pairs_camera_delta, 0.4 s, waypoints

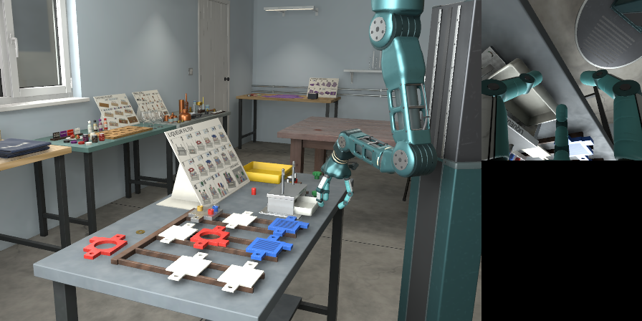R 300 137 1540, -15 95 27, 12 29 -95, 60, tips 0 -39 152, 33 19 153, -33 19 153. Base. Camera 1316, 1 -98 -22

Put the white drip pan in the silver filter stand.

position x=-19 y=+16 z=+12 rotation rx=+0.9 ry=-0.2 rz=+1.0 grip=+55 thumb thumb_x=+0 thumb_y=-29 thumb_z=+0 index index_x=+26 index_y=+15 index_z=+0 middle middle_x=-27 middle_y=+16 middle_z=+0 | base forward=+0 left=+0 turn_left=+0.0
